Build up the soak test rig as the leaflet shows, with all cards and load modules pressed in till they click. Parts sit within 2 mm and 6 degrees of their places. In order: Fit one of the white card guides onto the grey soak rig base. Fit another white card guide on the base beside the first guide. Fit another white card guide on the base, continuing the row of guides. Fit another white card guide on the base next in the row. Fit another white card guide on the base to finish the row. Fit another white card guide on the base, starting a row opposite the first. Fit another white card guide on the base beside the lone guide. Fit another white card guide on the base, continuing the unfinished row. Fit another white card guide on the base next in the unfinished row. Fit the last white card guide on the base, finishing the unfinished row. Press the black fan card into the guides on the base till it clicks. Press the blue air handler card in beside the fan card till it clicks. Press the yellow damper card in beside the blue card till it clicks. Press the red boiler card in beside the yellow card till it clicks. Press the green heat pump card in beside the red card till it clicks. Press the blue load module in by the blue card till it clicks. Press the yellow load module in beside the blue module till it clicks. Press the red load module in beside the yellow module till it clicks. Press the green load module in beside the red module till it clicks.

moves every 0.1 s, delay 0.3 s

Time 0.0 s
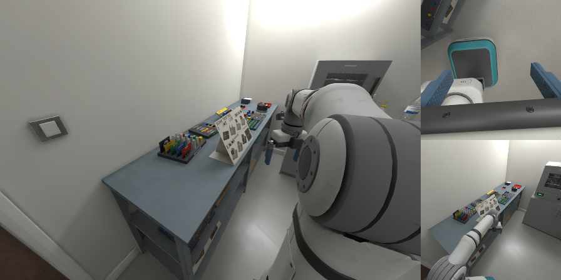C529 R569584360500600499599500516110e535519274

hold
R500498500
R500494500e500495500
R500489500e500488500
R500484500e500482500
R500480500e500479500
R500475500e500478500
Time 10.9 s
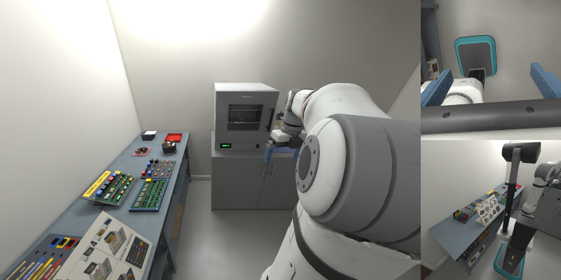C529 R569584360500600499599500516110e535519275

B519510602
B519510599
B516507601
B518511601
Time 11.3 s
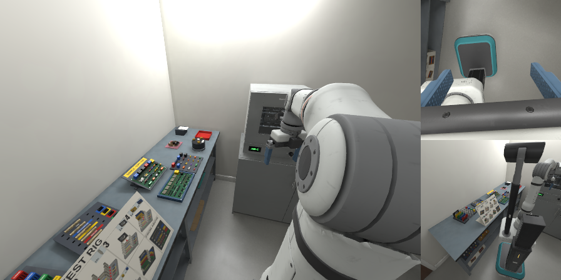C529 R568584361500600499599500516110e534519275

B522516592
B519511587
B518509588
B521515578
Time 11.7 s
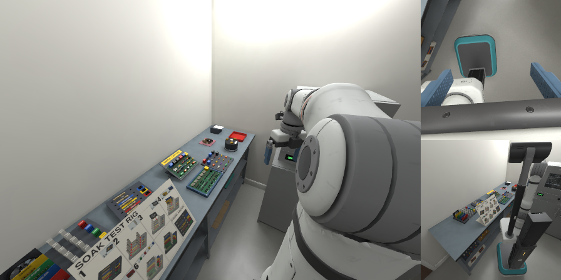C529 R568584361499600500599501516110e532519276

B519515577
B516510577
B517514577
B517518572
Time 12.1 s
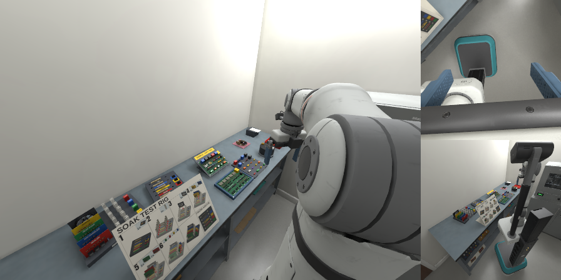C529 R568584361500600499599500516110e534519275

B513514569
B512514571
B513519560
R492501505 B510518557
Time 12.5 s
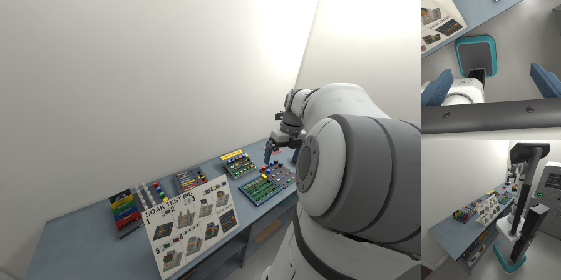C529 R569584360501600499599499516110e538519273

B507516553
B507519549
B506521539
B504520534
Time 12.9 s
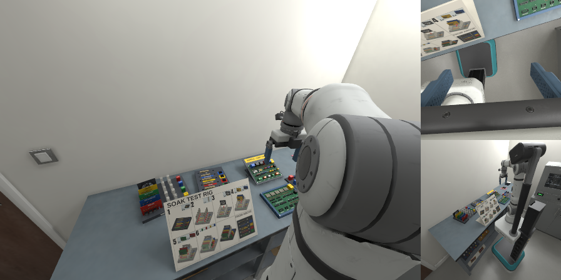C529 R569584360501600499599499516110e538519273

B503520533
R504500498 B502521527
B501522522
B500521519
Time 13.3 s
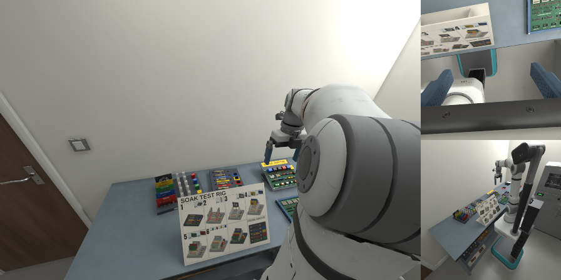C529 R569584360500600499599500516110e536519274

hold
R500500500
hold
hold
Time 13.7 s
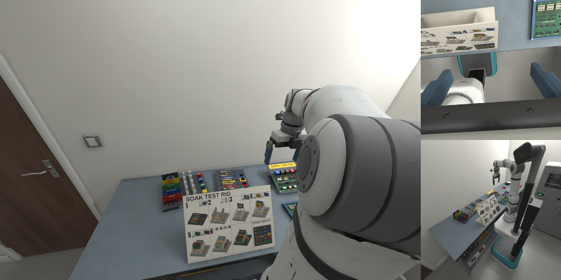C529 R569584360500600499599500516110e535519275

R501499499
hold
hold
hold
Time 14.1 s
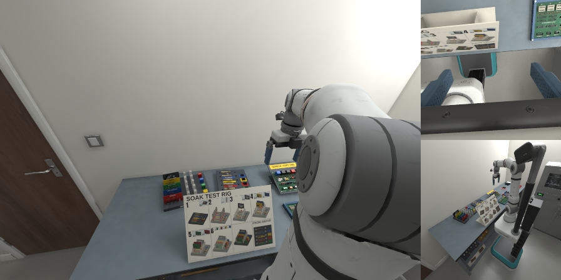C529 R569584360500600499599500516110e535519275

B502500500
B509500500
B517500500
B519500498
B513499494
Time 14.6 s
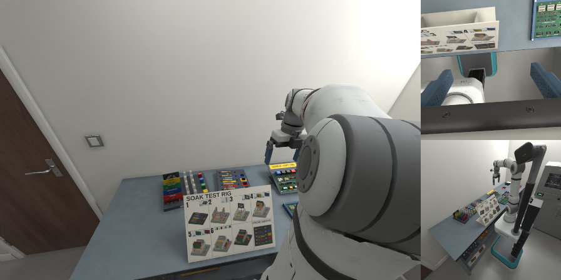C529 R569584360500600499599500516110e535519276

hold
hold
hold
hold
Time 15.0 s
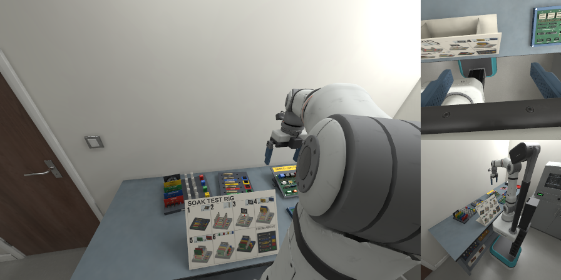C529 R569584360500600499599500516110e535519273

hold
hold
R489506506500496500460 B500500500
R477513515500492500460
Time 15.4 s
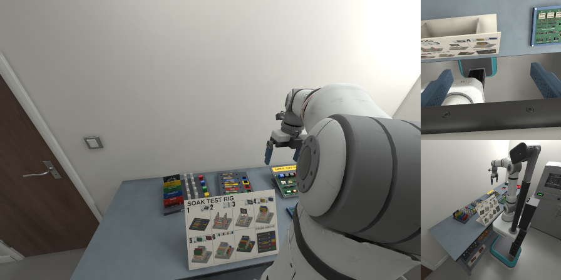C529 R569584360500600499599500516110e535519274

R467520522500488500460
R462523525500485500460
R460525527500483500460
R459525528500482501460
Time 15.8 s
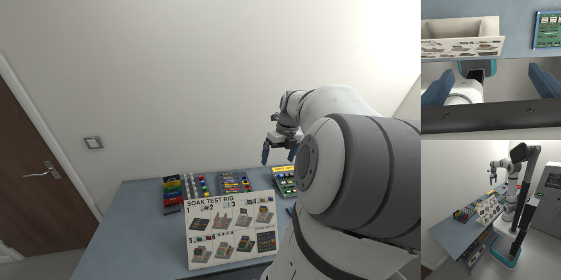C529 R565586363500600499598500522100e535519276

R458525528501482501460
R458525527501482501462
R459525526501481500500
R460525527500481500500
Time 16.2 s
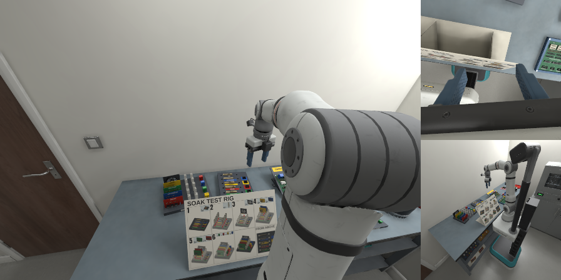C529 R548597374501600499590500544064e535520284

R460525527500481501500
R460525526500481501500
R461524525501481501500
R461524525501481500500
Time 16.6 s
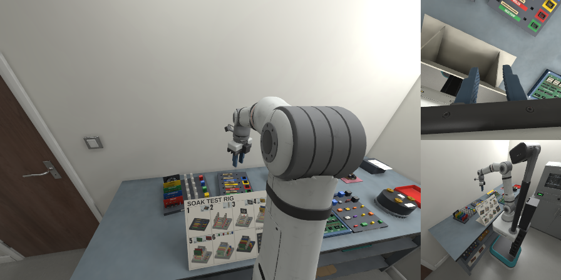C529 R529608386501600499573500569026e531524300

R462525525501481500500
R461526526501481501500
R461526526500481501500
R461526526500481500500
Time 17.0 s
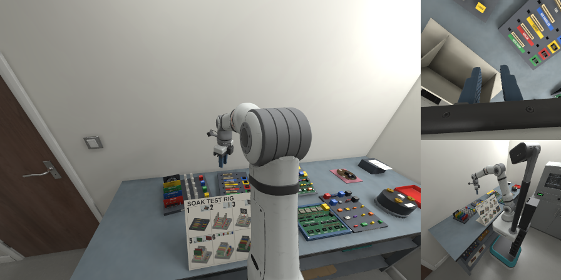C529 R514618396501600499554500584026e527527309

R460527526501482500500
R460527526501482501500
R461527525500482501500
R461528525500482500500
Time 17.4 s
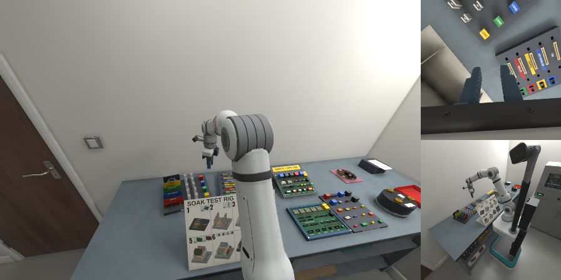C529 R498629406501600499528501596026e519536323

R460530526501482500500
R461530526501483501500
R462531525501485501500
R463532524501486500500
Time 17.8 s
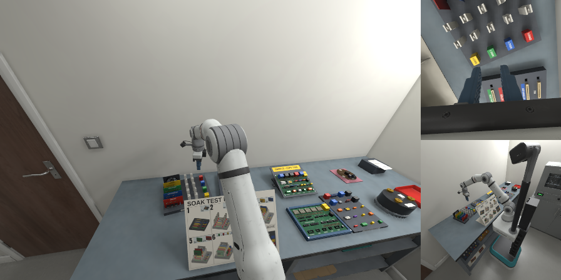C529 R479642418501600499499501600026e507552338

R465534522500488500500
R469534520500491501500
R479529514501495501500
R489521507
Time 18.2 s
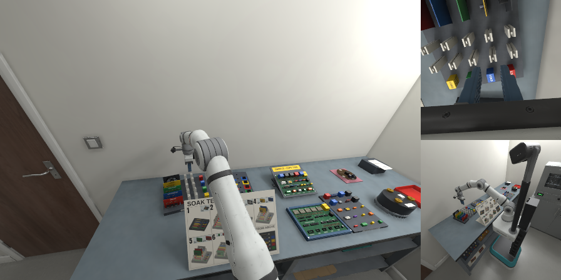C529 R465654428500600500479500598026e499565347

R496510502
hold
R500500500
hold
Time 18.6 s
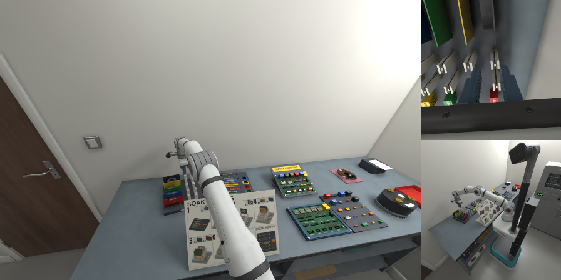C529 R455666434500600500470500595026e493581353

R501500500
R502502502
R503506504499501499500
R503514503
R501520501500500500500
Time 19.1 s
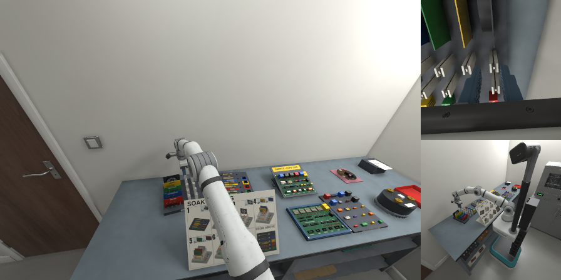C529 R455667434500600500470500596026e493582353

R500521500
R500518500
R500513500
R500506500
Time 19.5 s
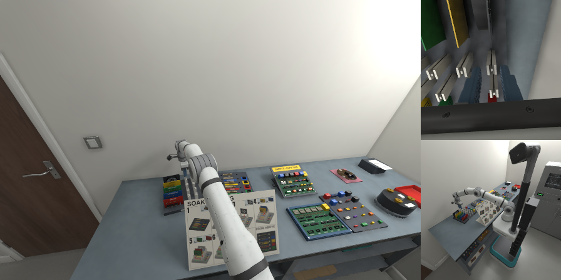C529 R456672435501600499471501596026e493586354

R500501500
R500500500500500500474
hold
hold
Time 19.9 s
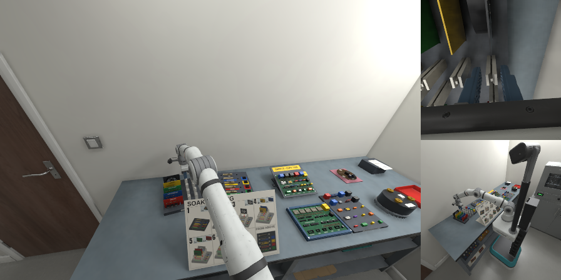C529 R456678435500600500471500596026e493589356

hold
hold
hold
R500498499
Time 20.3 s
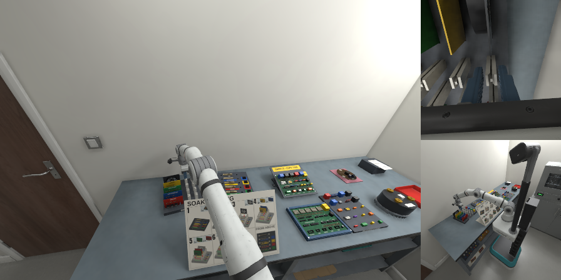C529 R456678435500600500471501596017e493589356

R500490499
R500478499
R501465499
R504456500
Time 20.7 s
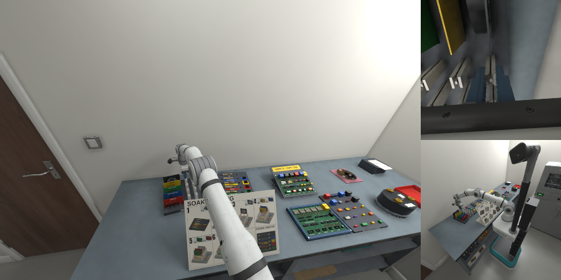C529 R456678435500600500471500596013e493589355

R509451502
R515452503500501500500
R521464505500502500500
R528479507500503500500
